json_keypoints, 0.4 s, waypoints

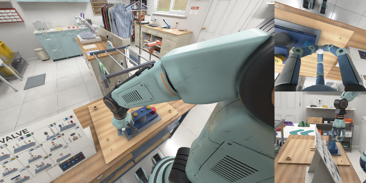R 268 107 133, 0 1 -100, 27 96 1, 16, tips 0 -15 146, 13 8 146, -15 9 146. Base. Camera 43 165 634, 60 -39 -69, -55 -84 0
{"arm": {"points": [268.4, 105.8, 252.8, 263.6, 89.5, 132.7, 273.1, 123.8, 132.9], "thumb": [0.0, -15.2, 145.9], "index": [12.5, 7.7, 146.1], "middle": [-15.2, 8.7, 146.2]}, "base": [0.0, 0.0, 0.000]}

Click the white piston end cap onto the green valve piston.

{"arm": {"points": [284.1, 11.2, 333.9, 279.7, 1.3, 213.9, 289.1, 20.3, 213.9], "thumb": [0.0, -0.2, 137.7], "index": [-5.6, -4.1, 134.1], "middle": [4.2, -2.2, 134.4]}, "base": [-0.1, 0.2, 0.000]}
